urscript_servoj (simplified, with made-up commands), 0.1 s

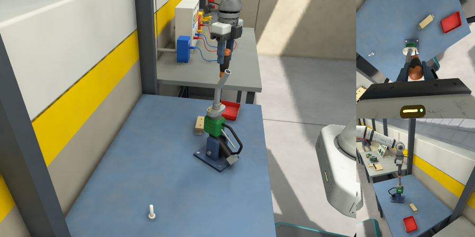R joints 10 12 100 0 69 18, 529 -85 402, 0 0 -100, -47 -88 0, 33. Torso joints 511. Base. Camera 448 816 744, 22 -81 -55, -97 -26 0
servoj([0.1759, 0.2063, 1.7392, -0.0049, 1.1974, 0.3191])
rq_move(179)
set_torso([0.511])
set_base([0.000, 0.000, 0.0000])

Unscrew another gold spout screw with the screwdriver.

servoj([0.1769, 0.2065, 1.7389, -0.0032, 1.1992, 0.8582])
rq_move(201)
